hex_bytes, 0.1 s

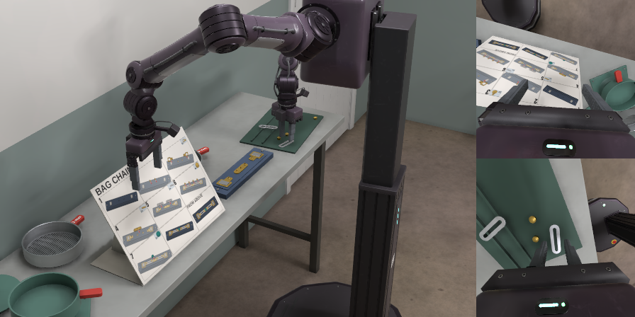R 156 1216 2273, 0 100 0, 71 0 -71, 34. L -259 971 1607, 0 100 0, -38 0 -93, 110. Base. Camera 1259, -1 50 87, 100 2 0

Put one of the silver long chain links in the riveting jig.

7F980883A800800800B12800800800800800800000800800800
